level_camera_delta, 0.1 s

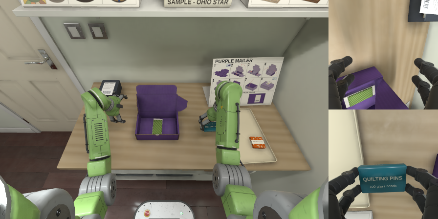R 244 655 388, 0 100 1, -100 0 -2, 79, tips 18 -49 147, 18 46 146, -18 47 146, -18 -48 146. L -230 624 472, 10 87 49, 5 -50 87, 110, tips 18 63 147, 18 -63 146, -18 -63 146, -18 64 146. Base. Head 0 53. Camera 762, 0 80 60, 100 0 0

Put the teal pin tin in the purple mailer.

R451494508499503501485t500524498i500463493m500463493r500538493 L500500500500500500501t500501499i500500500m500500500r500500500
